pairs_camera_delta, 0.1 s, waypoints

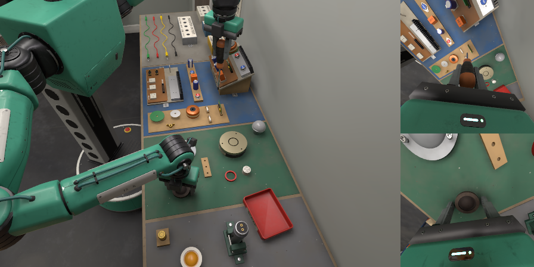R -62 176 722, -1 62 78, 97 18 -13, 68. L 69 -269 751, 0 61 79, 84 42 -33, 29. Base. Camera 1497, 0 -62 -78

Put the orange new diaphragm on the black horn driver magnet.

R: position x=+1 y=-11 z=-15 rotation rx=+0.0 ry=+0.1 rz=+0.0 | L: position x=+0 y=+0 z=+0 rotation rx=-0.2 ry=-0.3 rz=-0.2 grip=-29 | base forward=+0 left=+0 turn_left=+0.0
